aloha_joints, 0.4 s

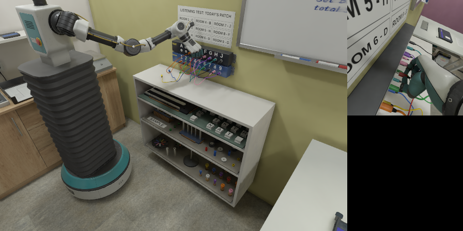R joints 50 34 51 -7 -81 83, 553 -639 1036, 33 2 -94, -15 -99 -7, 0, tips 17 35 106, 19 56 108, 6 45 63, -10 43 56, -22 42 50. Torso joints 413. Base. Camera -637 -1296 1549, 66 48 -58, 57 -82 -3
[0.872, 0.591, 0.883, -0.122, -1.408, 1.447, 0.00, 0.017, 0.035, 0.106, 0.019, 0.056, 0.108, 0.006, 0.045, 0.063, -0.010, 0.043, 0.056, -0.022, 0.042, 0.050, 0.413, 0.000, 0.000, 0.000]

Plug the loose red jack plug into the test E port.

[0.883, 0.591, 0.872, -0.117, -1.415, 1.451, 0.00, 0.021, 0.057, 0.092, 0.024, 0.036, 0.094, 0.006, 0.045, 0.063, -0.010, 0.043, 0.055, -0.022, 0.042, 0.051, 0.413, 0.000, 0.000, 0.000]
